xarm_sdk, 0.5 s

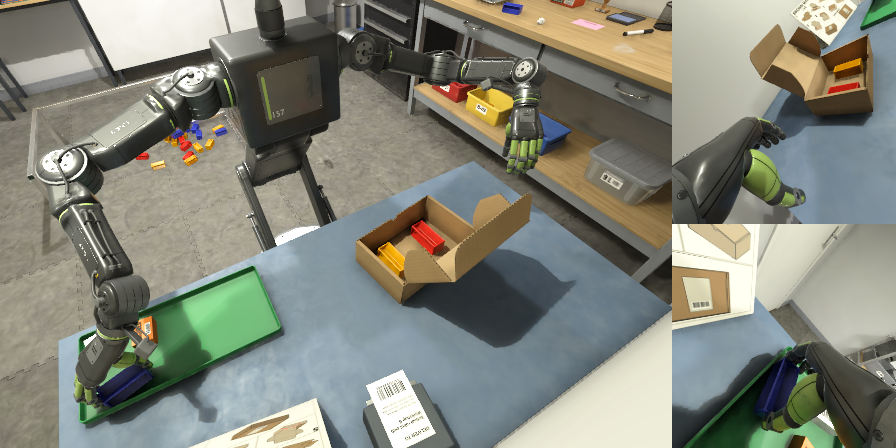R 469 -586 36, -1 -1 -100, 27 -96 0, 84, tips 15 -3 124, 21 96 125, 4 96 125, -13 91 121, -27 92 108. L 453 453 153, 13 -11 -99, -76 63 -17, 80, tips 15 1 124, 21 -94 126, 4 -95 125, -13 -95 121, -28 -96 106. Base. Camera 901 -298 760, -60 30 -74, 49 87 -4
right.set_servo_cartesian([469.2, -586.4, 36.4, 179.9, 0.8, 15.8])
right.set_gripper_position(742)
right.move_thumb(15.4, -3.0, 124.5)
right.move_index(21.0, 95.6, 125.1)
right.move_middle(4.2, 96.0, 125.3)
right.move_ring(-13.4, 91.0, 121.3)
right.move_little(-27.4, 91.5, 107.9)
left.set_servo_cartesian([453.2, 453.3, 153.5, -170.1, 0.2, -129.9])
left.set_gripper_position(708)
left.move_thumb(15.0, 0.6, 124.3)
left.move_index(21.0, -94.0, 125.6)
left.move_middle(3.7, -94.7, 125.4)
left.move_ring(-12.6, -95.2, 121.5)
left.move_little(-27.6, -95.9, 106.4)
base.move(0.0, 0.0, 0.0)

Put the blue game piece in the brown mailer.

right.set_servo_cartesian([469.0, -583.5, 90.9, 179.9, 0.8, 16.0])
right.set_gripper_position(610)
right.move_thumb(15.3, 20.3, 125.4)
right.move_index(20.3, 80.7, 126.1)
right.move_middle(4.2, 88.7, 125.2)
right.move_ring(-11.4, 87.9, 121.3)
right.move_little(-27.6, 92.3, 108.0)
left.set_servo_cartesian([453.0, 453.3, 153.6, -170.1, 0.2, -129.9])
left.move_thumb(15.5, 0.7, 124.6)
left.move_index(21.0, -93.8, 125.4)
left.move_middle(3.7, -94.4, 125.4)
left.move_ring(-12.6, -95.0, 121.5)
left.move_little(-27.5, -96.2, 107.1)
base.move(0.1, 0.0, 0.0)
